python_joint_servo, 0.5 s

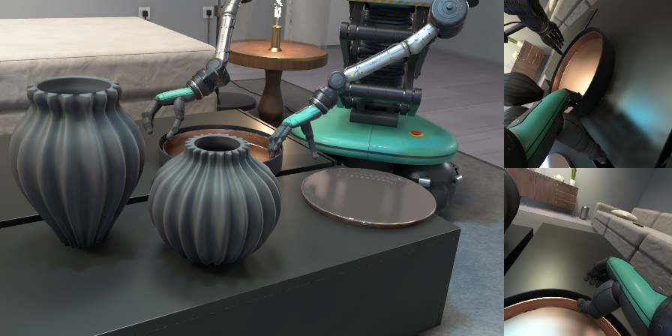R joints 39 48 -45 65 -20 -47 141, 574 -528 338, 44 -11 -89, 28 -93 25, 36, tips 15 21 124, 21 72 125, 4 72 125, -12 73 122, -28 75 109. L joints 60 -8 -92 48 8 -25 18, 463 -190 284, 24 8 -97, -32 95 -1, 96, tips 15 12 123, 21 -104 125, 4 -106 126, -12 -107 122, -28 -104 102. Torso joints 24. Camera 1879 26 810, -90 -21 -37, -25 97 5
right.servo_j([0.674, 0.844, -0.782, 1.137, -0.353, -0.822, 2.469])
right.gripper.move(0.036)
right.move_thumb(0.015, 0.021, 0.124)
right.move_index(0.021, 0.072, 0.125)
right.move_middle(0.004, 0.072, 0.125)
right.move_ring(-0.012, 0.073, 0.122)
right.move_little(-0.028, 0.075, 0.109)
left.servo_j([1.047, -0.135, -1.603, 0.836, 0.143, -0.439, 0.313])
left.gripper.move(0.096)
left.move_thumb(0.015, 0.012, 0.123)
left.move_index(0.021, -0.104, 0.125)
left.move_middle(0.004, -0.106, 0.126)
left.move_ring(-0.012, -0.107, 0.122)
left.move_little(-0.028, -0.104, 0.102)
torso.move(0.024)

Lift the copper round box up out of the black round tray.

right.servo_j([0.714, 0.742, -0.791, 0.960, -0.448, -0.747, 2.528])
right.move_little(-0.027, 0.075, 0.109)
left.servo_j([1.043, -0.146, -1.604, 0.811, 0.141, -0.425, 0.311])
left.move_index(0.022, -0.105, 0.125)
left.move_ring(-0.012, -0.106, 0.121)
